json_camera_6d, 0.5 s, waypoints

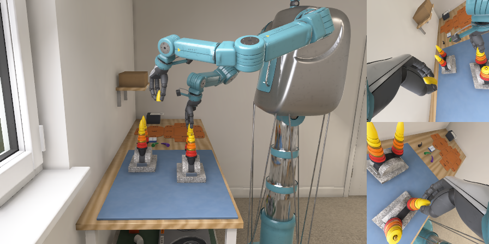R 34 19 1376, 3 100 -5, -15 5 99, 17, tips 14 30 124, 24 62 125, 6 63 125. L -97 -100 1148, 0 97 23, 60 18 -78, 17, tips 15 -27 125, 24 -59 125, 6 -59 126. Base. Camera 573, 1 -97 -23
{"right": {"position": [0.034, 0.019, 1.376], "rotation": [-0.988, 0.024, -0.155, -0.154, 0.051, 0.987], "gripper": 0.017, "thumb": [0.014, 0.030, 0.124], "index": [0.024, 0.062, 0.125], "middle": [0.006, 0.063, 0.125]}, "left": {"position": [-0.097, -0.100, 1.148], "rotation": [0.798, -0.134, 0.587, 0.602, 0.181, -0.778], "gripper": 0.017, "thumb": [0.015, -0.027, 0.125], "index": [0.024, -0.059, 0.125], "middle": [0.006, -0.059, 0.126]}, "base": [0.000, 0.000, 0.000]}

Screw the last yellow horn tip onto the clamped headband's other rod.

{"right": {"position": [0.036, 0.019, 1.376], "rotation": [-0.977, -0.060, 0.203, 0.199, 0.056, 0.978], "gripper": 0.002, "thumb": [0.016, 0.046, 0.119], "index": [0.023, 0.056, 0.123], "middle": [0.006, 0.056, 0.122]}, "left": {"position": [-0.097, -0.100, 1.148], "rotation": [0.799, -0.134, 0.587, 0.602, 0.181, -0.778], "gripper": 0.002, "thumb": [0.017, -0.038, 0.122], "index": [0.023, -0.053, 0.123], "middle": [0.006, -0.055, 0.124]}, "base": [0.000, 0.000, 0.000]}
